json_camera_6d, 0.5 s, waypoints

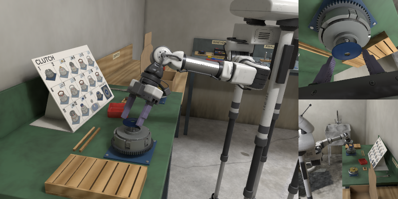R -56 62 802, -42 91 -5, 71 29 -64, 63. Base. Camera 424, 6 -94 -35
{"arm": {"position": [-0.056, 0.062, 0.802], "rotation": [0.561, 0.308, 0.768, 0.712, 0.293, -0.638], "gripper": 0.063}, "base": [0.000, 0.000, 0.000]}

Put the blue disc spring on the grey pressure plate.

{"arm": {"position": [-0.055, 0.075, 0.808], "rotation": [0.562, 0.308, 0.767, 0.711, 0.294, -0.639], "gripper": 0.059}, "base": [0.000, 0.000, 0.000]}
